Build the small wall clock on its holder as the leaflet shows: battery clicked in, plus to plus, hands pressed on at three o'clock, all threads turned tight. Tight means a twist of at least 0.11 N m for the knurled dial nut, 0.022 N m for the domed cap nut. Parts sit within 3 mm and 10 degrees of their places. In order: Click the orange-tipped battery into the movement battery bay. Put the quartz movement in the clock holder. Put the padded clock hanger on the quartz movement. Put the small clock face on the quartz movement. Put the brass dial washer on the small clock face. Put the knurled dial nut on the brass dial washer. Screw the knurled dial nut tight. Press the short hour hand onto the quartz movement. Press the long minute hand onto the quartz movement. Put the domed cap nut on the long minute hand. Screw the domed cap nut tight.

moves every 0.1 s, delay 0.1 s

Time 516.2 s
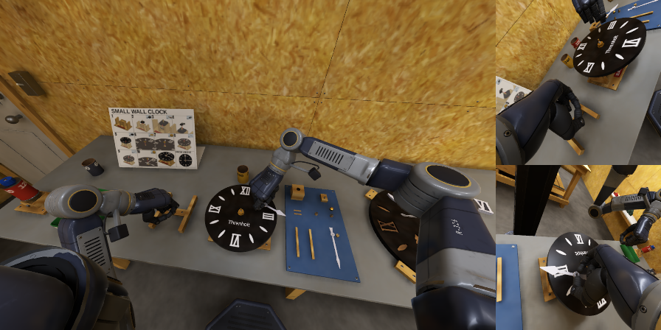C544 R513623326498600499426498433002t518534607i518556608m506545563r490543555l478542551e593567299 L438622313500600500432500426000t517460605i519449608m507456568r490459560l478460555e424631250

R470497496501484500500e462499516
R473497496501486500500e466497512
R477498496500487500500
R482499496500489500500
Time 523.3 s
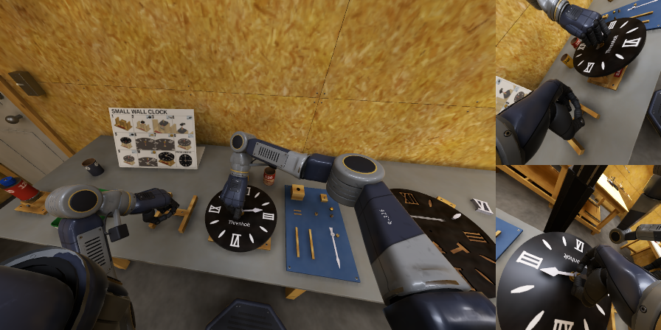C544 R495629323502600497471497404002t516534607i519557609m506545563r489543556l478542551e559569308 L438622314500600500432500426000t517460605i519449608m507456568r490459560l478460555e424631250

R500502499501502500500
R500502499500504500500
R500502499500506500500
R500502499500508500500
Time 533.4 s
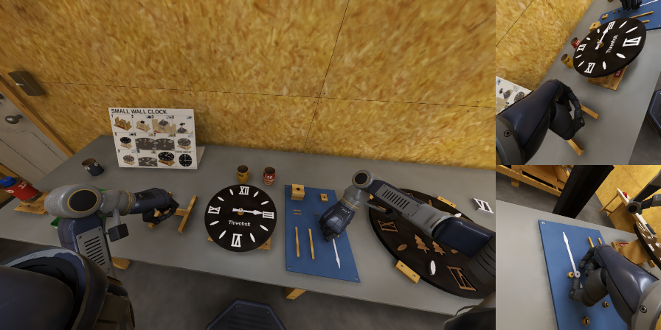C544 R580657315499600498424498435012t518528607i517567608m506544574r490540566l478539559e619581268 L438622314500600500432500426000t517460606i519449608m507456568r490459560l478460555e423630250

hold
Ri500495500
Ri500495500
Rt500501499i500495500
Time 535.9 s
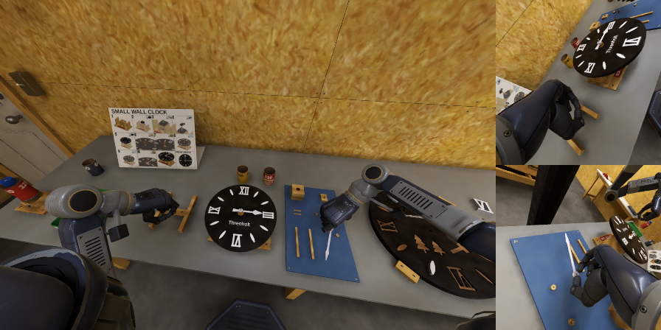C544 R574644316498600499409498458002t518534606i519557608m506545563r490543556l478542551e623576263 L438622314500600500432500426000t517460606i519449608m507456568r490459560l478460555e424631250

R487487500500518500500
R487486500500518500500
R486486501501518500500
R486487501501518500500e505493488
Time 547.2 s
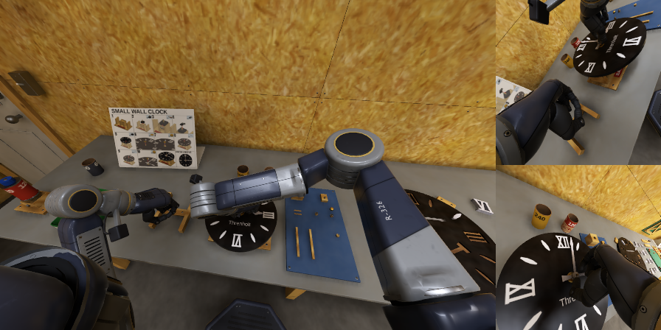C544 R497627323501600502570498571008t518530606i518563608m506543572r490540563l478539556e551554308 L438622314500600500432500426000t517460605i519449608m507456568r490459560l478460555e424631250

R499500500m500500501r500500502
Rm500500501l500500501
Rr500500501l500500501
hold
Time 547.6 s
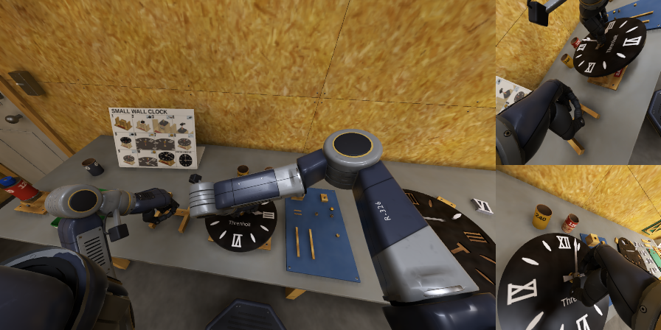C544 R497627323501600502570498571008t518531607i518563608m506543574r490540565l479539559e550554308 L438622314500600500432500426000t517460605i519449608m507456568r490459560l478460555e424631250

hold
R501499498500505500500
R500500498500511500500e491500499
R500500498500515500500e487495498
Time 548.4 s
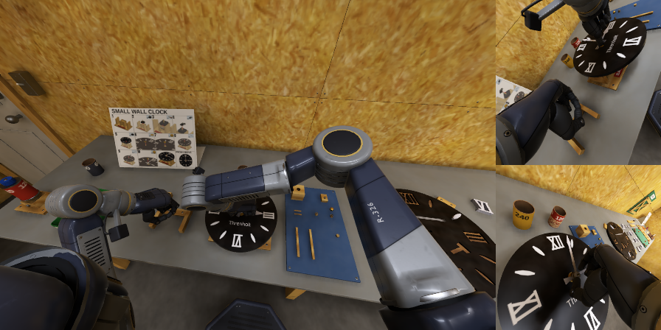C544 R497627323502600501587498550007t518531606i518563608m506543574r490540566l479539559e545552307 L438622314500600500432501426000t517460605i519449608m507456568r490459560l478460555e424631250

R500499499500509500500e493496498
hold
hold
hold
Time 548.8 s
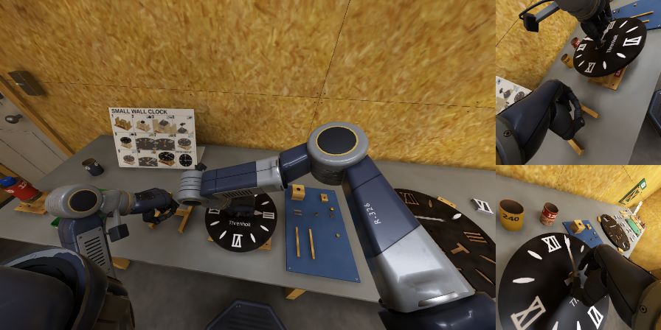C544 R496627323502600501592498540007t518531606i518563608m506543574r490540566l479539559e542550306 L438622314500600500432500426000t517460605i519449608m507456568r490459560l478460555e424631250

Rt500503500i501496500
Rt500505500i501495500
Ri501495500
Ri500495500
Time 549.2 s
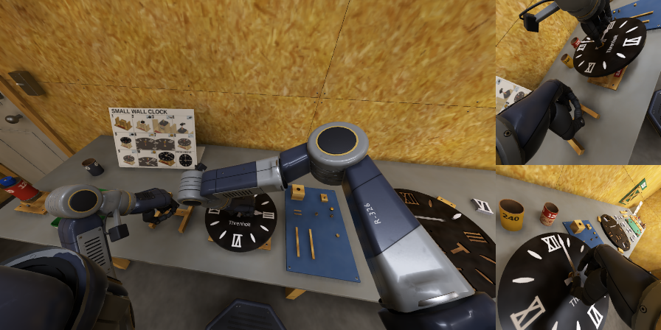C544 R496627323502600501591498540003t518534607i518560608m506543574r490540566l479539559e542550306 L438622314500600500432500426000t517460605i519449608m507456568r490459560l478460555e424631250

Rt500497500i500499500
Rt500501498i500496498m500500499r500500499l500501500
Rm500500498r500500498l500501498
Rt500504498i501496498m500500497r500500497
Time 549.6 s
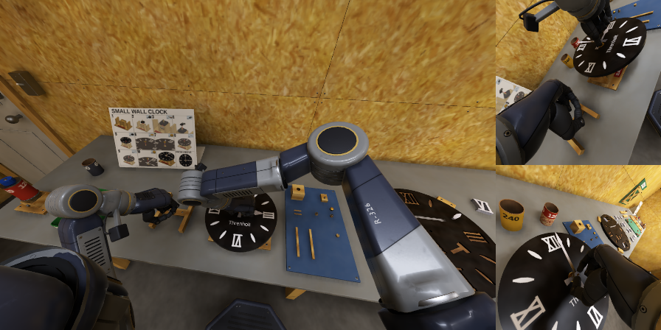C544 R496627323502600501591498540002t518533606i518558608m507543574r490540565l479539559e542550306 L438622314500600500432500426000t517460605i519449608m507456568r490459560l478460555e424631250

Ri501496498m500500497l501500498
Rt501505498i501495498m500500497r500501498l501500498
Rt501506498i501494498m500500497r500500497l501501498
Rt501506497i501494497m500500497l500500498
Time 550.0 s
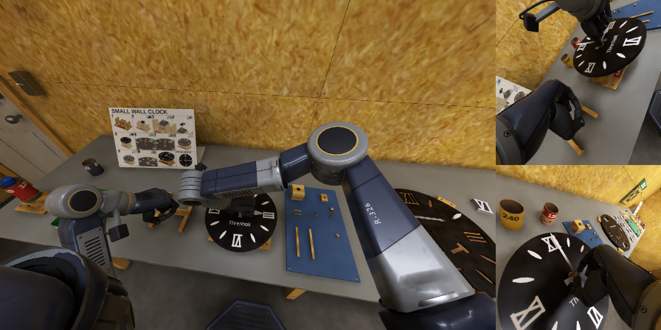C544 R496627323502600501591498540002t517534606i519557608m507543570r490541562l479539556e542550306 L438622314500600500432500426000t517460605i519449608m507456568r490459560l478460555e424631250

R501500499500502500500t501507497i501493497m500500497r500500497l500500498
R501500499500504500500m500500497r500500497l500500498
R501501499500504500500t501508496m500500497l500501498
R501501499500504500500i501493496m500500497r500501498l500501498
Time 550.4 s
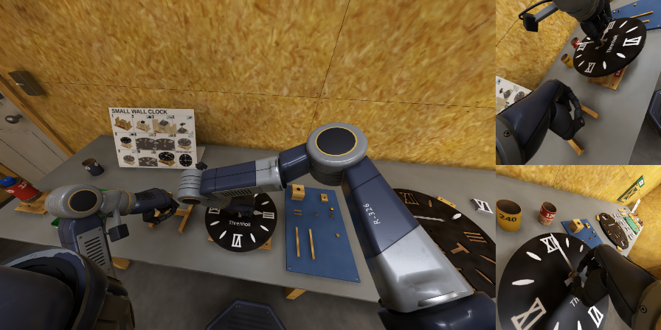C544 R496627323502600501593498537002t517534607i519557608m507543566r490540559l479540554e541550307 L438622314500600500432500426000t517460605i519449608m507456568r490459560l478460555e424631250

Rt502509495i502491495m500501498r500501498l500501498
Rt502510495i502490495
Rt502511494i502490494m500501499r500501499l500501499
Rt502512494i502489494
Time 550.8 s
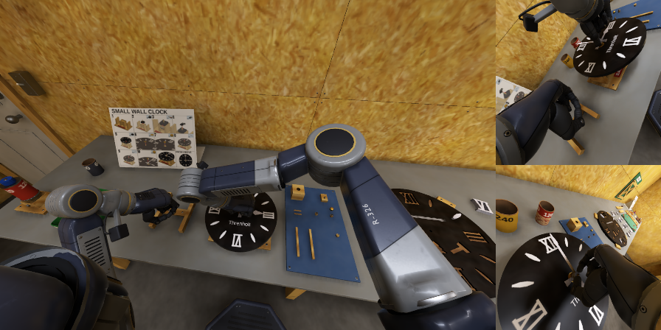C544 R496627323502600501594498534002t517534607i519557608m507544564r490541557l478541551e541551307 L438622314500600500432500426000t517460605i519449608m507456568r490459560l478460555e424631250

Rr499501499
Rr499501499
hold
R500501500500502500500e497498499
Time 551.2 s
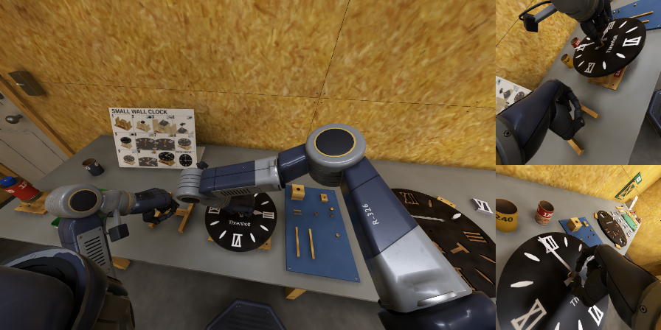C544 R496627323502600501594498534002t517534606i523556608m507545563r490542556l478542551e541551307 L438622314500600500432500426000t517460605i519449608m507456568r490459560l478460555e424631250

R500501500500505500500e495495498
R500501500501506500500e495496498
R500501500501506500500
Re497498499
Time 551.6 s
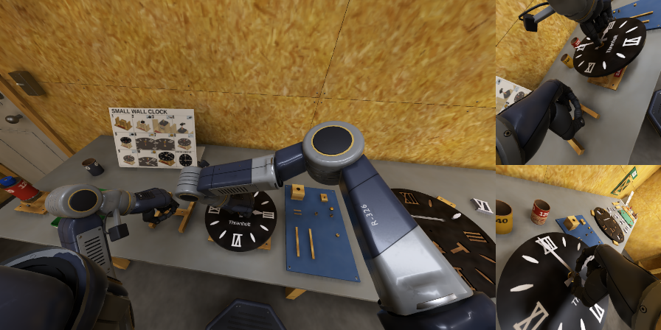C544 R496627323502600501596497528001t517534606i523556608m507545563r490543556l478542551e539549306 L438622314500600500432500426000t517460605i519449608m507456568r490459560l478460555e424630250

Rt503512493i498489493
Lt500497500i500503499
hold
Lt501498500i501502499
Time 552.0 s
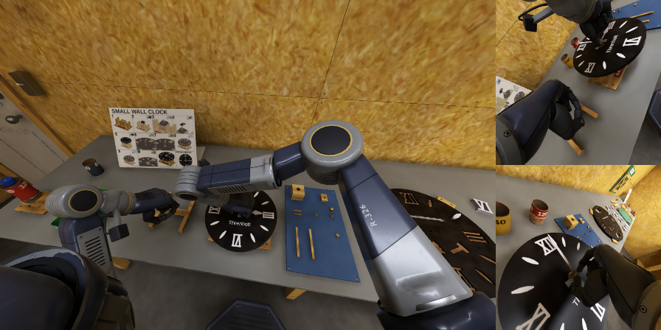C544 R496627323502600501597497526002t517534606i519557608m507545563r490543556l478542551e539548306 L438622314500600500432500426000t517460606i519449608m507456568r490459560l478460555e424631250

Lt501498499
hold
R501501499500497500500
R501501499500494500500 Lt500499499
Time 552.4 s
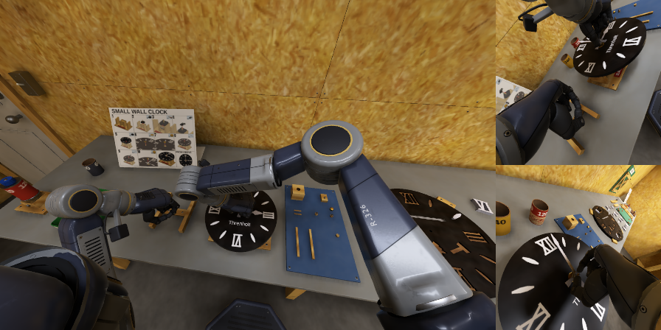C544 R496627323502600501596497526002t518534606i519557608m507545563r490543556l478542551e539548306 L438622314500600500432500426000t517460606i520449608m507456568r490459560l478460555e424631250

R501501499500494500500
R501501499500495500500
R501501499500497500500
hold
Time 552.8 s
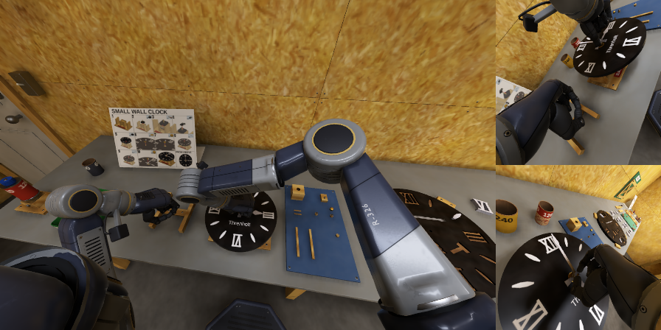C544 R496627323502600501594498534002t518534606i519557608m507545563r490543556l478542551e539548306 L438622314500600500432500426000t517460606i520449608m507456568r490459560l478460555e424631250

hold
R501502499500499500500
R501503499
R501505499500499500500
R501506499
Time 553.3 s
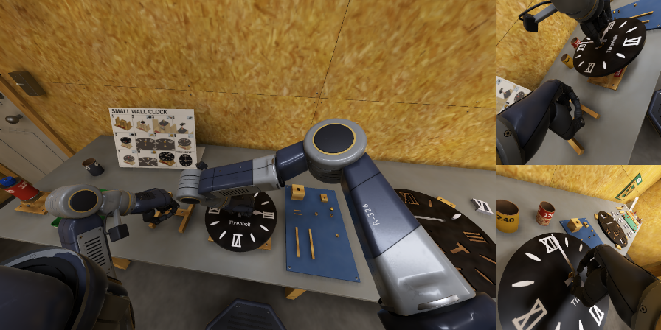C544 R496627323502600501594497535002t518534606i519557608m507545563r490543556l478542551e540548306 L438622314500600500432500426000t517460606i520449608m507456568r490459560l478460555e424631250

Rt503512494i502489495
hold
hold
R501507499499499500500
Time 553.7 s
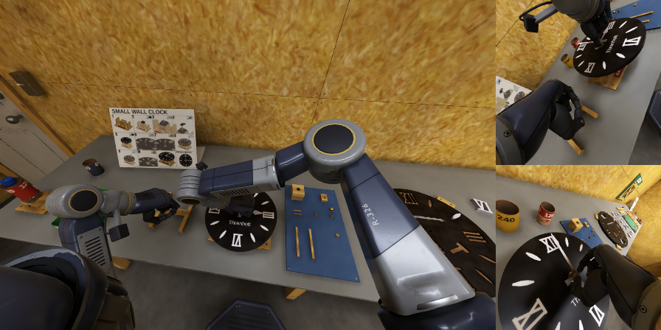C544 R496627323502600502594497535002t518534606i519558607m507545563r490543556l478542551e540548306 L438622314500600500432501426000t517460606i520449608m507456568r490459560l478460555e424631250

R501508499
hold
R501507499
hold
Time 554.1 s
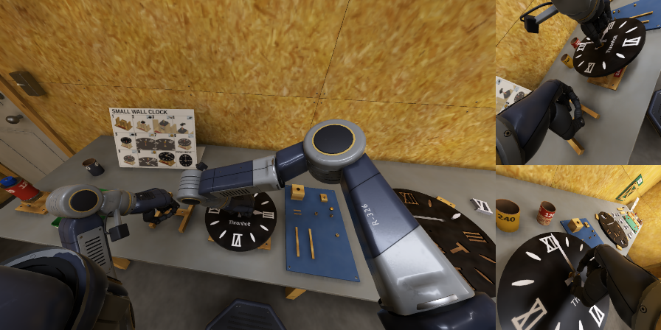C544 R496628323502600501593497536002t518534606i519558607m507545563r490543556l478542551e540548306 L438622314500600500432501426000t517460606i520449608m507456568r490459560l478460555e424631251

hold
R501505499
R501504499
R501502499
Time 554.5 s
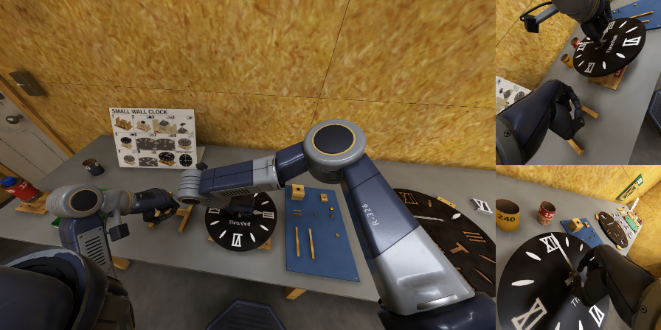C544 R496628323502600501593497536002t518534606i519558607m507545563r490543556l478542551e540548306 L438622314500600500432500426000t517460606i520449608m507456568r490459560l478460555e424631251

R501501499
R501500499
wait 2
Rt502506497i501494497
Rt500500499i500499500
Rt500498500i500502500
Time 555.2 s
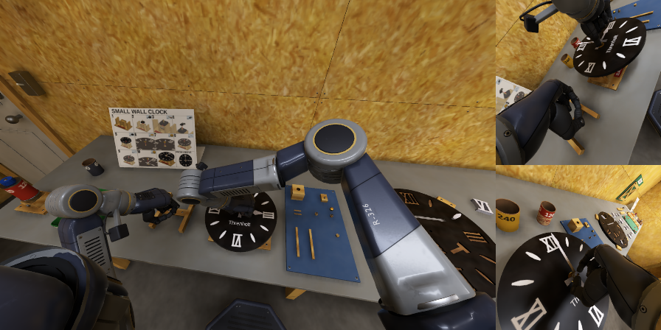C544 R496627323502600501593498536002t518534606i519557608m507545563r490543556l478542551e540548306 L438622314500600500432500426000t517460606i520449608m507456568r490459560l478460555e424631250

Rt500497501i500503500
Rt500496500i500505500
Rt500494500i499508500m500499503r500499502l500499501
Rt500496500m500500506r501497503l500500503
Ri499504500m500500506r500498506l500499504
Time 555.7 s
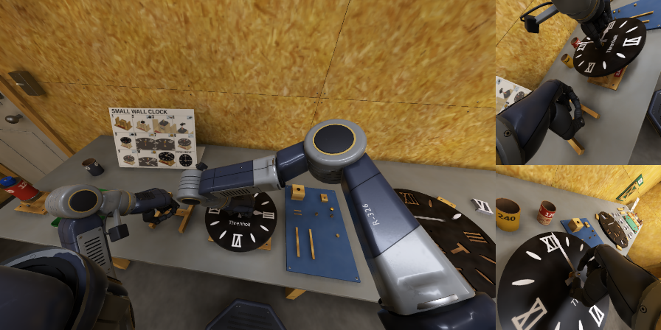C544 R496628323502600501593498536009t518529606i519562608m507544563r490542556l478542551e540548306 L438622314500600500432500426000t517460606i520449608m507456568r490459560l478460555e424631250

Rm500500506r500499504l501497504
Rm500499505r500500503l501498505
Rm500499504r500500502
Rm500500503r500500502
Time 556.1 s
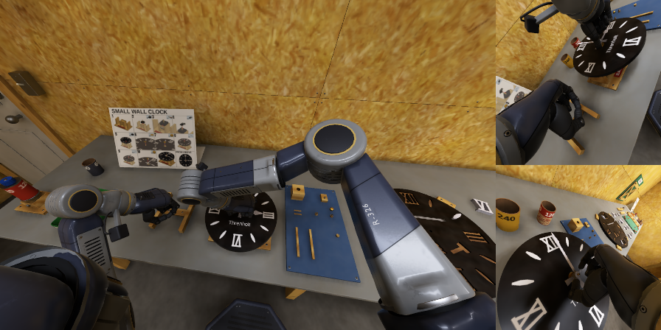C544 R496628323502600501593498536013t518527607i518566608m507544571r490540562l478539556e540548306 L438622314500600500432500426000t517460606i520449608m507456568r490459560l478460555e424631250

R501500498r500500502l501500502
Rr500500502
R501496499r500500502
R501488499r500500502e501490498
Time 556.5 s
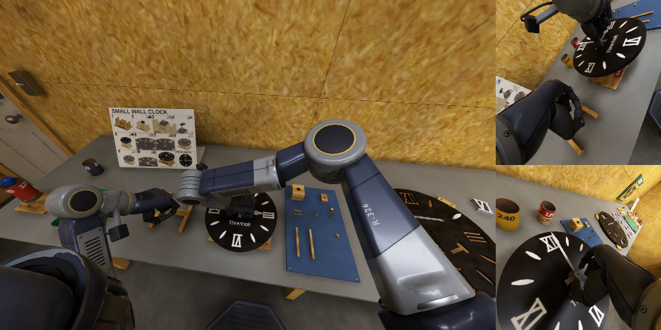C544 R496628322502600501593498536013t518527607i518566608m507544574r490540564l479539559e540548306 L438622314500600500432500426000t517460606i520449608m507456568r490459560l478460555e424631250

R509485500500499501500
R523489503500498500500
R537497506500497500500
R545505507500496500500e539491501
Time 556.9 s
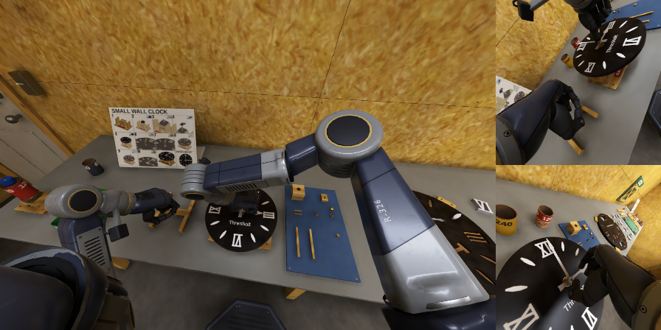C544 R501623323502600501593498537013t518527607i518566608m507544574r490540566l479539560e545543306 L438622314500600500432501426000t517460606i520449608m507456568r490459560l478460555e424630250

R549509507500495500500e540493499
R549510508500495500500e541495497
R548510508500496500500e540495494
R549510508500496500500e539494491
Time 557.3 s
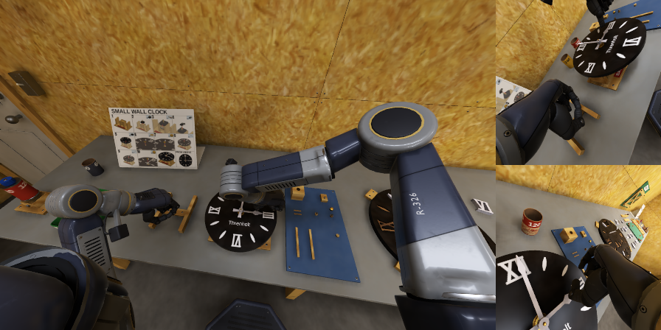C544 R521626327502600501590498544013t518527607i518566608m507544574r490540566l479539560e563540305 L438622314500600500432500426000t517460606i520449608m507456568r490459560l478460555e424631250

R549510508501495500500e538495489
R549510508501495500500
R549511507500496500500e543507486
R549511508500496500500e542509484
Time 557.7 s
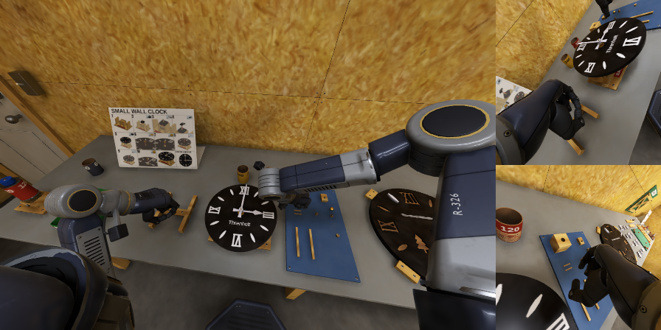C544 R542631332501600501587498550013t518527607i518566608m507544574r490540566l479539560e580538301 L438622314500600500432500426000t517460606i520449608m507456568r490459560l478460555e424630250

R548512508500495500500e536504482
R548513507500495500500e530501481
R547514507501496500500e531509480
R546515508501496500500e533515478
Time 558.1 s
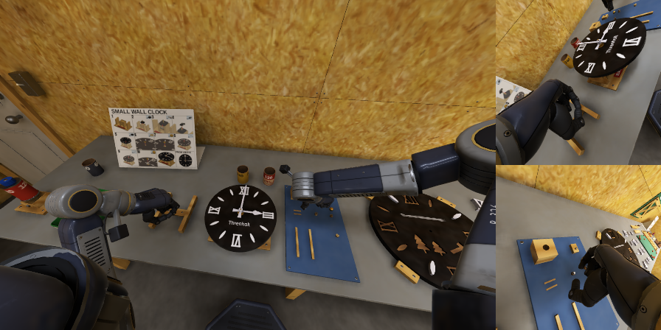C544 R563637335501600500583499556013t518527607i518566608m507544574r490540566l479539560e597540293 L438622314500600500432500426000t517460606i520449608m507456568r490459560l478460555e424631250

R542516507501496500500
R538516506501496500500e524516481
R532514505500497499500e521518483
R526512504500498499500e515514487
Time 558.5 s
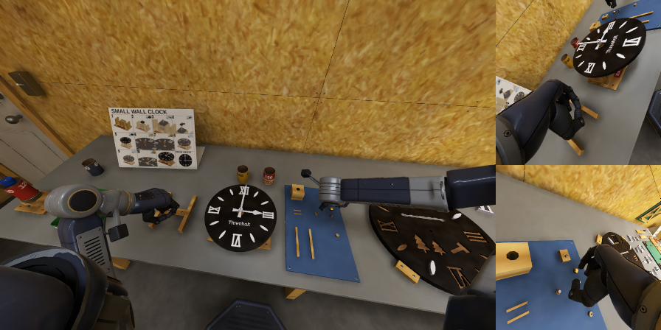C544 R582644339501600501579498561013t518527607i518566608m507544574r490540566l479539560e610546284 L438622314500600500432500426000t517460606i520449608m507456568r490459560l478460555e424631250

R518511502501498500500
R509512501
R503510500e502512499
Re502508499
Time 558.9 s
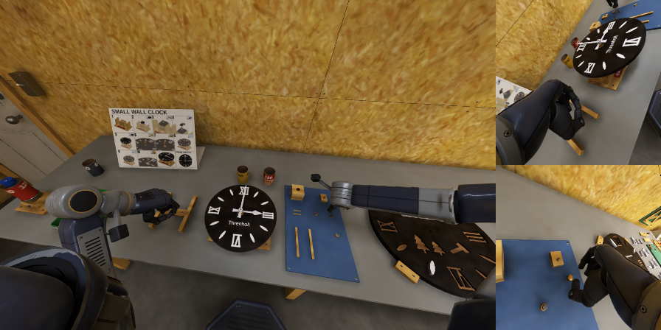C544 R590650341501600502577498564013t518527607i518566608m507544574r490540566l479539560e614552280 L437622314500600500432500426000t517460606i520449608m507456568r490459560l478460555e424631250

R500500499
hold
hold
Li500501499
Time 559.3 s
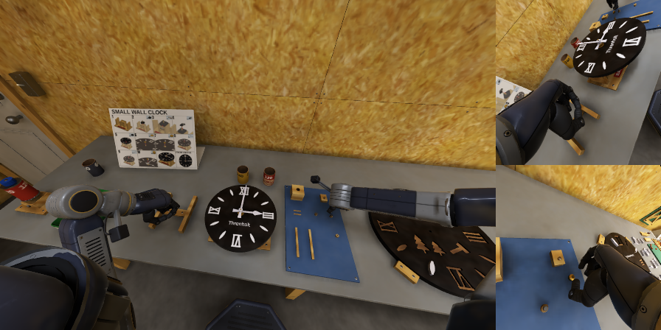C544 R590651341501600502577498563013t518527607i518566608m507544574r490540566l479539560e615554280 L437623314500600500432500426000t517460606i520449608m507456568r490459560l478460555e424631250

hold
R499498500
hold
R499499499 Li500502499
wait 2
R499505498
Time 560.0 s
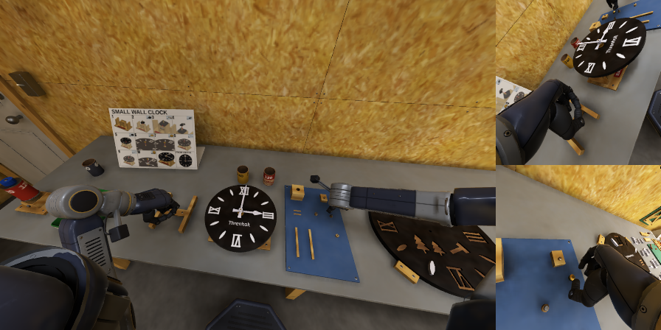C544 R590651341501600502577498563013t518527607i518566608m507544574r490540566l479539560e615554280 L438623314500600500432500426000t517460606i520449608m507456568r490459560l478460555e424631250

R499510498e501514500
R499513498e502518499
R499512498e502520499
R500509499500500499500
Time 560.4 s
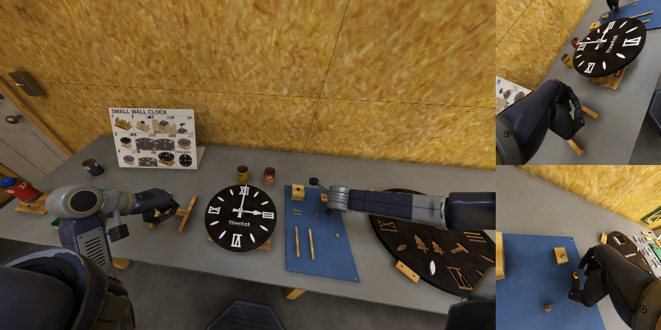C544 R590655341501600502577498563013t518527607i518566608m507544574r490540566l479539560e615558280 L438622314500600500432500426000t517460606i520449608m507456568r490459560l478460555e424631250

R500506499
R499503499500500500500
hold
R500501499
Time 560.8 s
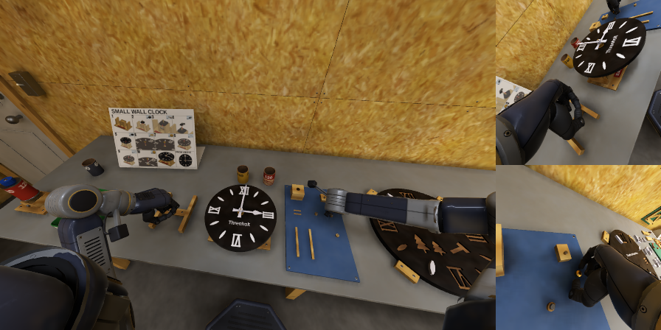C544 R590657341502600501577497563013t518527606i518566608m507544574r490540566l479539560e615562280 L438622314500600500432500426000t517460606i520449608m507456568r490459560l478460555e424631250

Rt499500500i499500500
Rt500504500i500496500
Rt500505500i500495500
R500501499
Ri500495500
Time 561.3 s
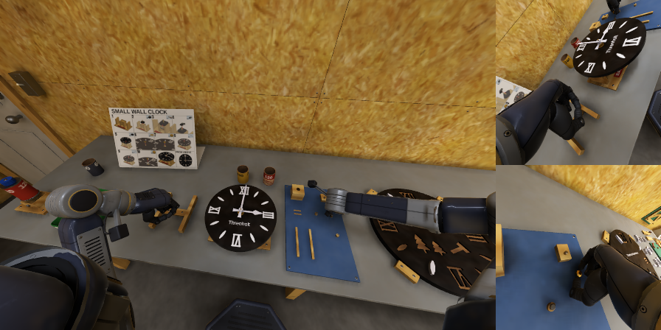C544 R590657341502600501577498563007t517531606i518563607m507544574r490540566l479539560e615562280 L438622314500600500432500426000t517460606i520449608m507456568r490459560l478460555e424631250

Ri500496500
Rt500502500i500496500
Rt500503500i500496500
Rt501500500i500499500
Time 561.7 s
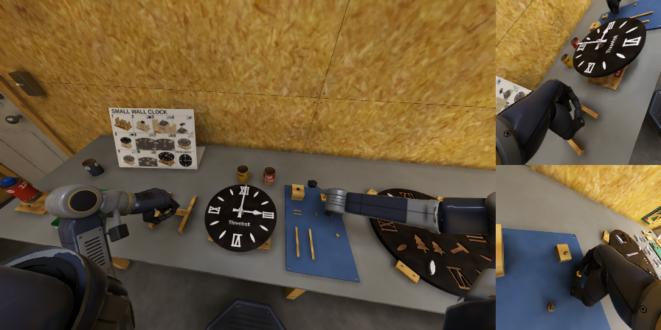C544 R590657341502600501577498563004t517533606i518559607m507544574r490540566l479539560e615562280 L438622314500600500432500426000t517460606i520449608m507456568r490459560l478460555e424631250

Rt501502499i501497499m500500498r500501498l500500498
Rt501504497i501495497m500500497r500500497l500500497
Rm500500497
Rt500506498i501494498m500500497r500500497l501500497
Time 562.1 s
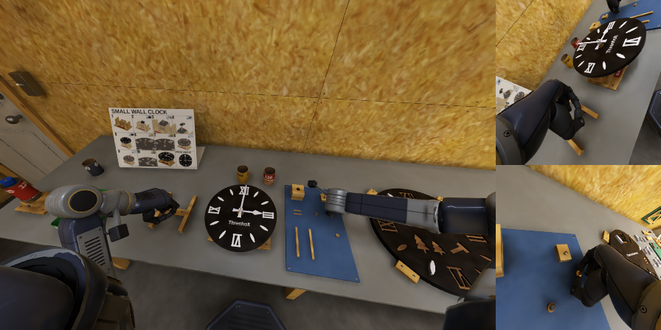C544 R590657341502600501577498563002t518534605i519558607m507544572r490540564l479539558e615562280 L438622314500600500432500426000t517460606i520449608m507456568r490459560l478460555e424631250

Rt500505498m500500497r500500497
Rm500500497l501501498
Rm500500497r500500497l500500498
Rm500500497l500500498
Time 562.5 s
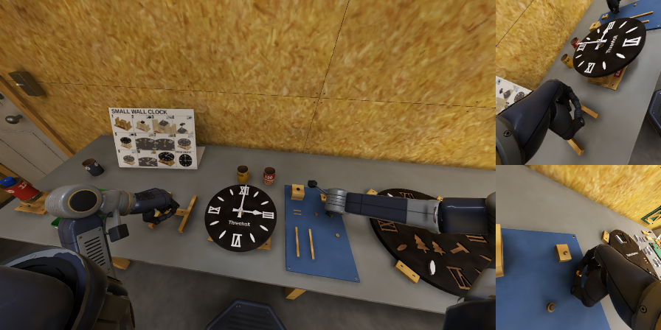C544 R590657341502600502577497563002t518534606i519558607m507544568r490540561l479540555e615562280 L438622314500600500432500426000t517460606i520449608m507456568r490459560l478460555e424631250

R499498499
R499495499m500500497r500501497l500501498
R500491499
R499487499
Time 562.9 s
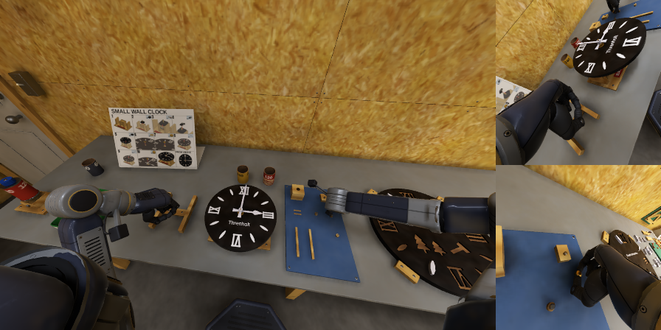C544 R589656341502600501577498563002t518534606i519558608m507544565r490540558l479540553e615561279 L438622314500600500432500426000t517460606i520449608m507456568r490459560l478460555e424631250

R495483498500496500500i501494497m500501498r499501499l500501499
R490481497500491500500e501484497
R485481496500487500500e501481497
R481483496500484500500r500502499l500501499
